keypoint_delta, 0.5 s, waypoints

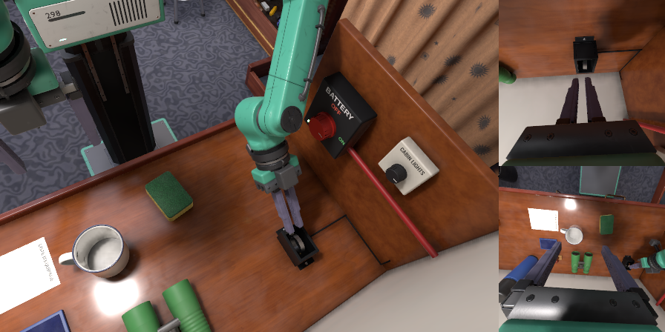R -193 390 212, 0 100 0, 86 0 52, 80. L 171 619 203, 41 69 -60, 83 0 56, 12. Camera 1576, 12 88 46, 99 -13 0

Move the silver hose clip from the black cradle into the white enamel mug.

R500500500 L523530494494496490493496494
